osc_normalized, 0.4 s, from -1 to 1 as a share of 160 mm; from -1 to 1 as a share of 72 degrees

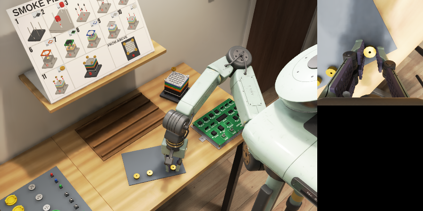R 455 186 27, 0 0 -100, -82 -57 0, 20. Base. Camera -129 732 1164, 54 -44 -71, -62 -78 1

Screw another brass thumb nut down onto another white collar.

[0.089, -0.040, 0.319, -0.002, 0.005, 0.036, 0.76, 0.000, 0.000, 0.000]
